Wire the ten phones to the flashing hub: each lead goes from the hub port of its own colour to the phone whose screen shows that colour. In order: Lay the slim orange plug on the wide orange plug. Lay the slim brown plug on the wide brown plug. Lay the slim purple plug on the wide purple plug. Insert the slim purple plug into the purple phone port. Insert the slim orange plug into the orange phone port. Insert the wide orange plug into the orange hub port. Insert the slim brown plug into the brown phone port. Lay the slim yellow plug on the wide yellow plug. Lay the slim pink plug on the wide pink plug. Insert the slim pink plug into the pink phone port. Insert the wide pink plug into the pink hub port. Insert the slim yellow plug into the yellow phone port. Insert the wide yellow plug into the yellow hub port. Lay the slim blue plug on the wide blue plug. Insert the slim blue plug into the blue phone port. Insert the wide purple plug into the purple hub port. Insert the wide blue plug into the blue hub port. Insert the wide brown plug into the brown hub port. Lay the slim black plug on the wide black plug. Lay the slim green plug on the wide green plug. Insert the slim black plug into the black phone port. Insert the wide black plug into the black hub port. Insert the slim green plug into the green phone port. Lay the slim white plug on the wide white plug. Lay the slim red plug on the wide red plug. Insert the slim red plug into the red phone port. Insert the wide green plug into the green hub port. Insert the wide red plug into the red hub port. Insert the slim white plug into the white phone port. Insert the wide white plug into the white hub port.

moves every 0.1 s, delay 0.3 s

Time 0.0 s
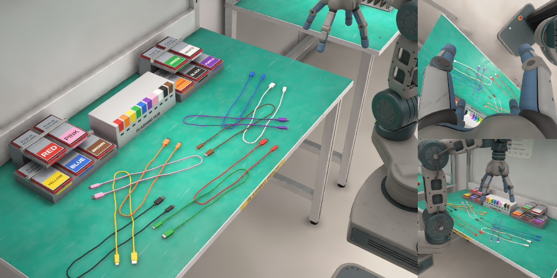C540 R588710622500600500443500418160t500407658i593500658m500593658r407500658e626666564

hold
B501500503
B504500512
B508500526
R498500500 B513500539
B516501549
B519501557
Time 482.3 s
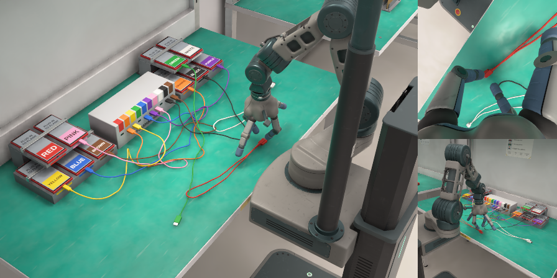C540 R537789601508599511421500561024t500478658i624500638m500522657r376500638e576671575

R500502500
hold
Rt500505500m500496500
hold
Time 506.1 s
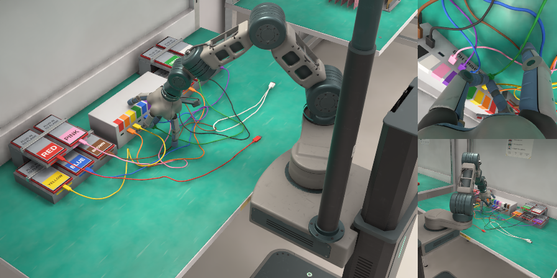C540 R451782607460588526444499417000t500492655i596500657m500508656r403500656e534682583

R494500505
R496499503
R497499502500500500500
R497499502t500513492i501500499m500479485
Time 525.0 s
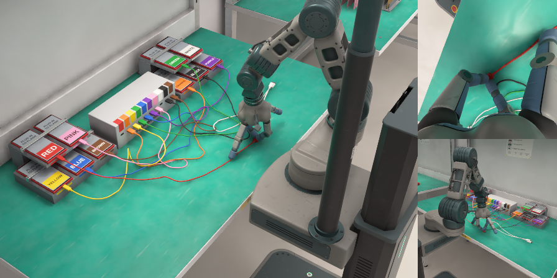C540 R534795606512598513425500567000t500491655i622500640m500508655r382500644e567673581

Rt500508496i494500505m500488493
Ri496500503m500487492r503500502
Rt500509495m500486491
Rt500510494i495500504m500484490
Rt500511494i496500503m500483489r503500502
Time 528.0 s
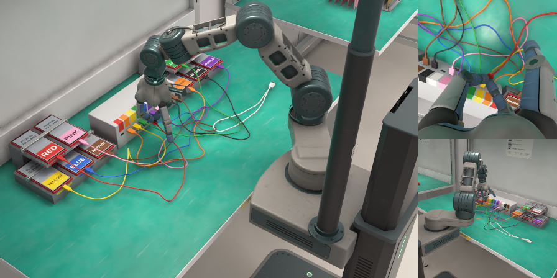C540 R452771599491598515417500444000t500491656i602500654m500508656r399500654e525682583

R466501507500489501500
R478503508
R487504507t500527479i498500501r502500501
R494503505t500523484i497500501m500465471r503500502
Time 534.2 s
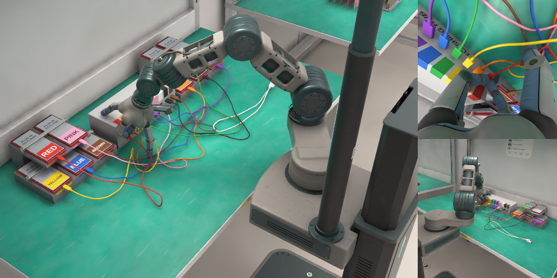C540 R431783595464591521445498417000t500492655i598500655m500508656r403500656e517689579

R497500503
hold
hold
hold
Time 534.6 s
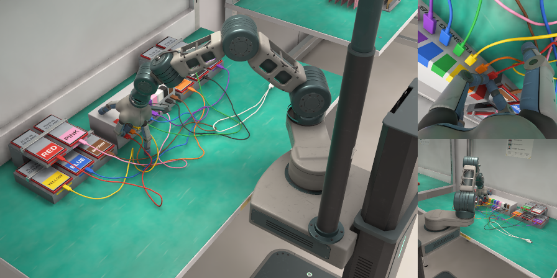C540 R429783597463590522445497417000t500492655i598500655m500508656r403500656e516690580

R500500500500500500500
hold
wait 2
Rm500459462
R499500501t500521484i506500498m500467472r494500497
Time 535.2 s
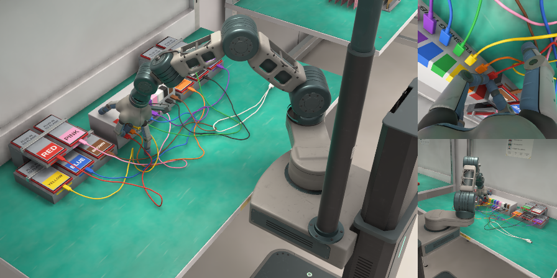C540 R429783597463590522445497417000t500492655i598500655m500508656r403500656e516690580

R499500502t500507495i517500491m500487490r485500491
R499500502500501501500t500494501i523500485m500505500r480500487
Rt500492503i518500486m500508502r482500488
Rt500491504i511500490m500510503r488500491
Rt500492503i506500495m500509503r492500493
Rt500493503m500506502
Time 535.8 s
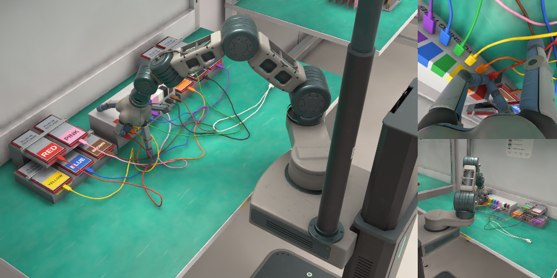C540 R429783597463590521445497417000t500491655i608500650m500508655r394500651e516690580

hold
R499500501t500494502m500503501
Rt500494502
R499500502m500501501
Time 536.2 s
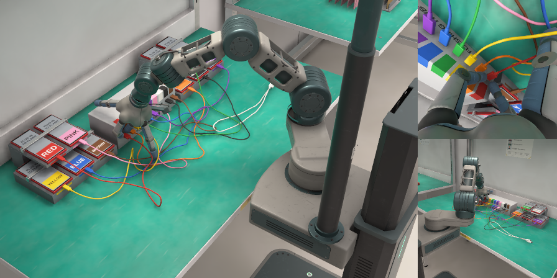C540 R429783597463590522444497417013t500485657i624500638m500517658r377500639e516690580

Rt500497501m500500499
Rt500504498i499500501m500492496r501500501
Rt500508496i495500504m500485493r504500504
Rt500512494i493500506m500481490r507500506
Rt500511494i493500506m500483490r507500506
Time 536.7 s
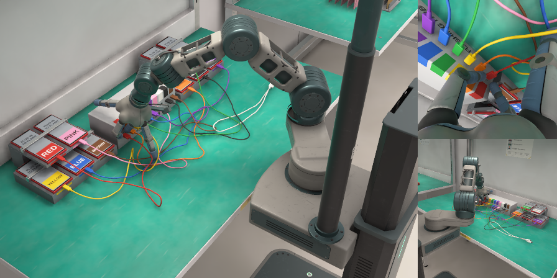C540 R429783596463590522444497417016t500483657i624500638m500519658r376500638e516689580

Rt500493504i504500497m500508504r496500497
Rt500491505m500510505
Rt500490505m500511505
Rt500492504m500505502
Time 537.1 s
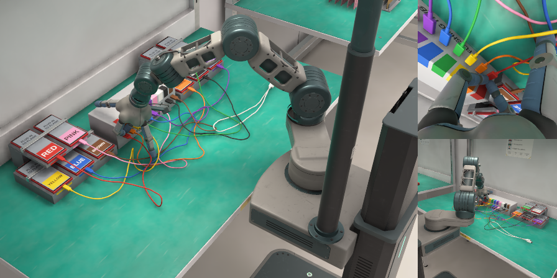C540 R429783597463590522444497417000t500491654i618500643m500508653r382500643e516690580

Rt500494503
R503500500501500500500
R510499495503501499500t500495502m500499500
R516499491
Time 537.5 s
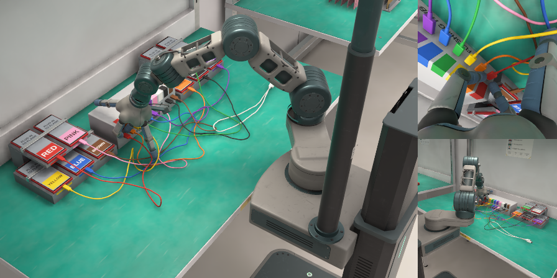C540 R429783597463590522444497417014t500485657i623500639m500517658r377500639e516689580

R516501489
R511504493m500499500
R505507497t500502499
R501508498t500504498
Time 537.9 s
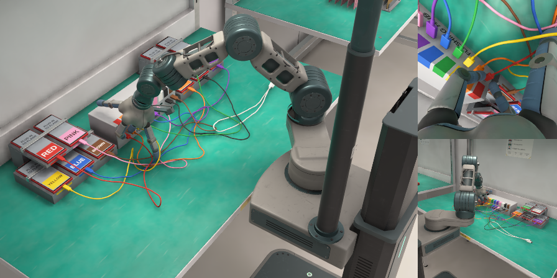C540 R432782595463590524444499417016t500482659i624500639m500517658r376500638e518688578

R500507499t500504498
R500505500
R500503500i501500499
Rt500501500
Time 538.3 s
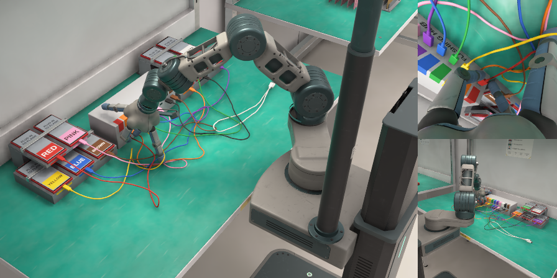C540 R436784593463590525443499418016t500481659i624500639m500516658r376500638e520687577

R500501500
R500501500501500500500t500505500m500494500
hold
Rt500505500m500494500
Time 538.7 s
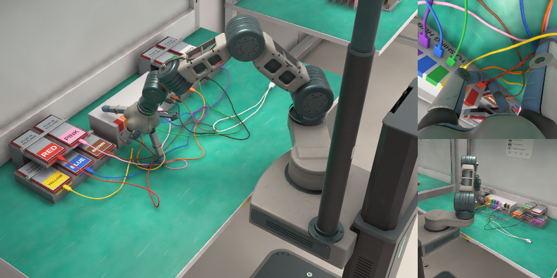C540 R436786593464590524443499418012t500485657i624500638m500516658r376500638e519688577

Rt500505500m500494500
Rt500501500m500498499
Rt500509495i499500501m500485492r501500501
Rt500518489i496500504m500472482r504500504
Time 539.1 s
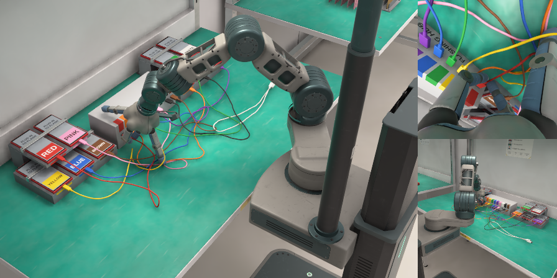C540 R436786593464590525443500418002t500489658i624500638m500511658r376500638e519688577

Rt500524484i493500506m500463472r507500506
Ri493500506r507500506
R499500501i493500506m500465473r507500505
R497500502r507500505
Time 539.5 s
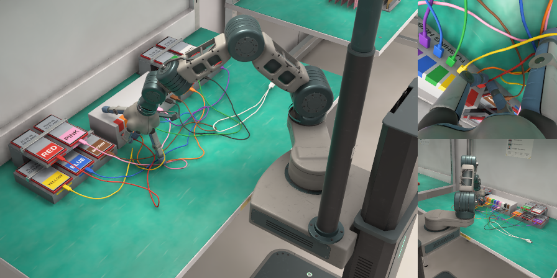C540 R436786593464590524443500418000t500491657i623500639m500509658r378500640e519688577

R495500504r507500505
R494500505r507500505
R492500506i493500506r507500505
R491500508
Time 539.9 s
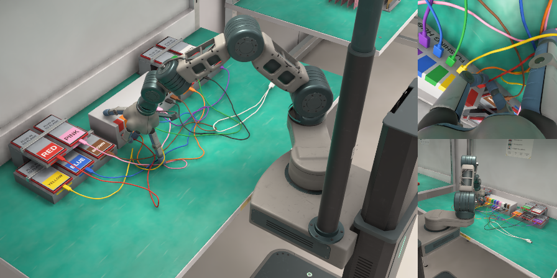C540 R435786593465591524444500417000t500492657i622500640m500508657r387500647e518688577

R489500509i493500505r503500502
R488501510i492500506r501500500
R489502509
Rr503500502
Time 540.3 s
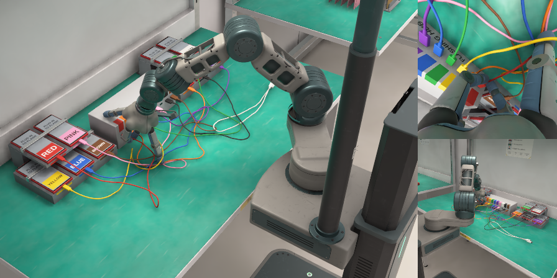C540 R435786593465591524444500417000t500492657i620500642m500508658r391500650e517688577

Ri493500505r507500504
hold
Ri493500505r505500503
Ri493500505r507500504
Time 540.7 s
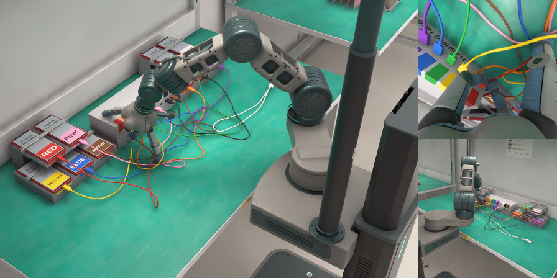C540 R434786593466591524444501417000t500492657i617500645m500508658r390500650e517689577

R491500508t500521487i494500504m500468476r505500503
R492499507t500511493i499500500m500481487r497500498
R494499505t500498499i506500495m500499497r490500493
R496499504t500493501i509500493m500507500
R497498502t500492501i509500493m500507500r489500491
R500498500t500493502i509500492m500507501
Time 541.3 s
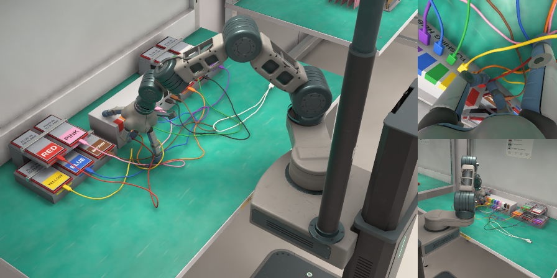C540 R434786593466591524444501417000t500491657i615500645m500509657r389500649e517689577

R502493499t500494502i507500493m500506501r495500495
R504482499m500502500
R507473497497500497500t500488501i500500499m500506500
R512470491492500489500t500494500i498500502
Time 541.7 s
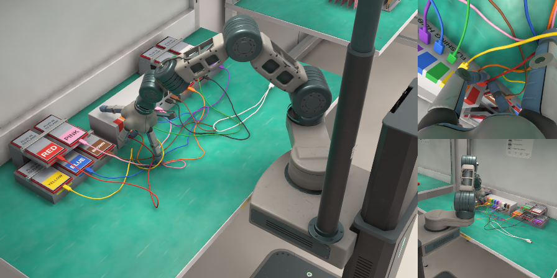C540 R434785593464590525444500417012t500485657i624500638m500516657r378500640e517688577

R514474489489500484500t500498499i498500502m500504500
R512482490489500485500
R509490494492500489500
hold
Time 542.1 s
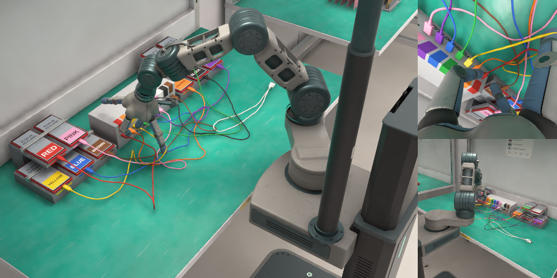C540 R437776592470593520443500418026t500476658i624500638m500521657r376500638e521684578

R502500498499500498500i505500495
Ri506500494
R500500499i507500493
Ri508500493
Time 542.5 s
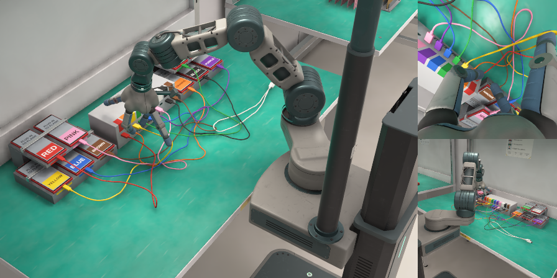C540 R441771589485598510444500417026t500477657i620500642m500522657r376500638e519683580

R501496499502501503500i508500493
R503488497507501510500i508500493e521493492
R505480496512500517500i505500495
R507473495516500523500
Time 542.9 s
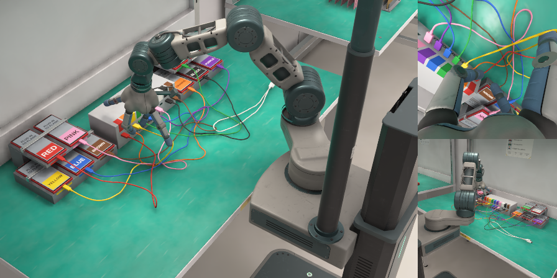C540 R441771589485598510444500417026t500477657i623500639m500522657r376500638e519683580

R506469497517500523500i502500498
R502466500514500519500
R498469502509500512500i500500501
R496477503504501506500i497500503
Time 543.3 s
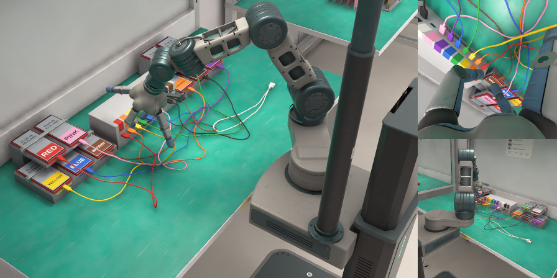C540 R443762587460587527444499417026t500477657i628500634m500522657r376500638e532678575

R496485502i496500504
R497491502
R498495501
hold
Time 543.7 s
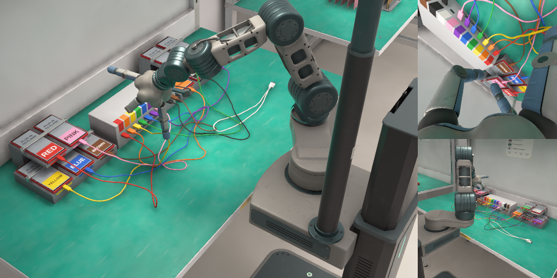C540 R442750588447577536443499418026t500477657i627500636m500522657r376500638e541674573

hold
hold
hold
hold
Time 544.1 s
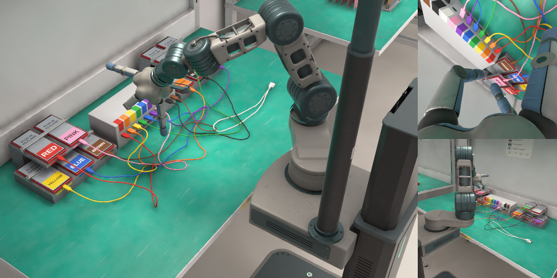C540 R441748589447577536443499418026t500477657i624500638m500522657r376500638e541674573

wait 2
R511502509500503499500t500502499m500497499
R522505519499507497500t500505498i497500503m500491497r502500502
R534509529497512496500t500502499i499500501m500496498r501500500
R541511536495515496500t500505498i497500503m500492496r502500502
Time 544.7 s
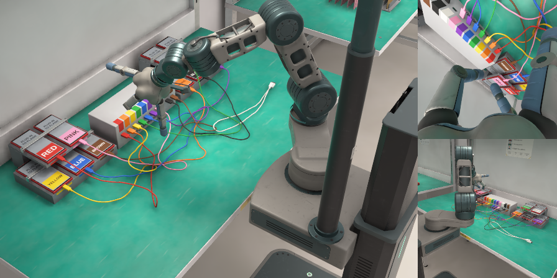C540 R441748589447577536443500418026t500477657i624500638m500522657r376500638e541674573

R545512539495516495500t500498502i501500499m500505502r499500499
R547512540495516495500
R547512541495517495500i502500498m500506503e520500507
R547512541494517496500t500499500
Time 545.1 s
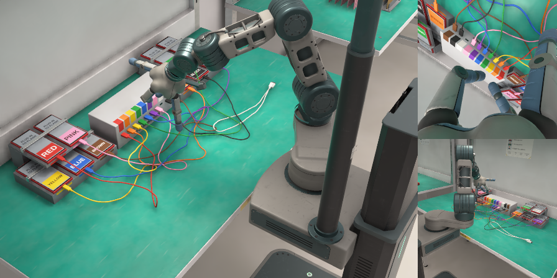C540 R457752602458581541429499430014t500482655i622500640m500515654r377500639e547672576

R548512540494517496500
R546512541494516496500
R546512541494516497500
R547512541494517498500
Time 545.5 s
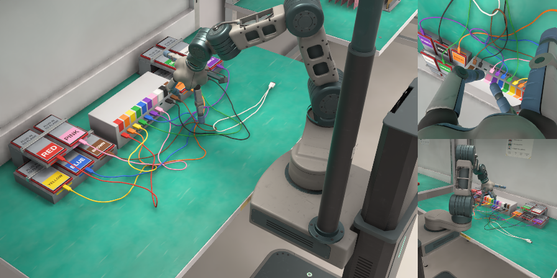C540 R475757618472586543415500447023t500479658i624500638m500521657r376500638e555672580

R547512541493517498500
R547512541493516498500
R547512541493516499500
R547512541494517499500e510508517
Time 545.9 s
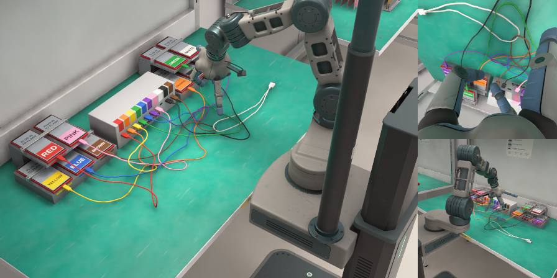C540 R497763638488591539404500472023t500479657i624500638m500521657r376500638e561671584

R547512541494517499500
R548512541493517500500
R546512541493516501500
R547512541494516501500
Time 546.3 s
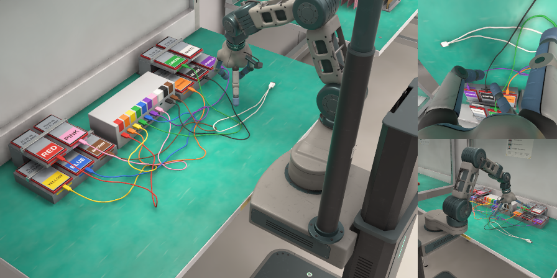C540 R517769655499595531400500496023t500479657i624500638m500521657r376500638e565673592

R548512541494516501500
R546512540494516501500
R536509532496513501500
R525506522498509501500e509513517
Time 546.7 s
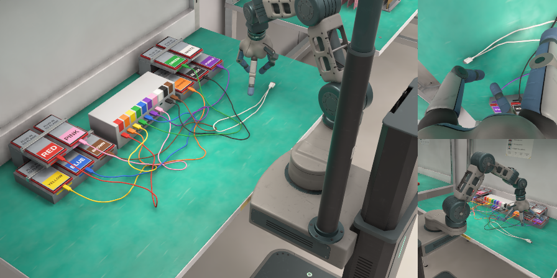C540 R538774673504598521402500520023t500479657i624500638m500521657r376500638e569678603

R515503512499505501500
R509502507499503501500
hold
R500500501
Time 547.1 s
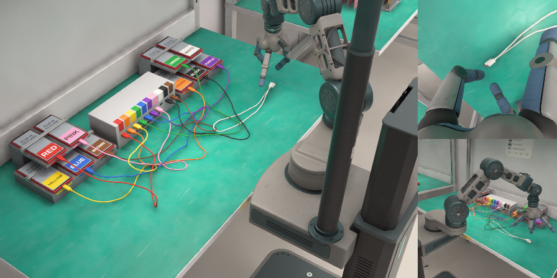C540 R551777685506599514407500536023t500479657i624500638m500521657r376500638e572684614

hold
hold
hold
R497509492
R494519484500499499500
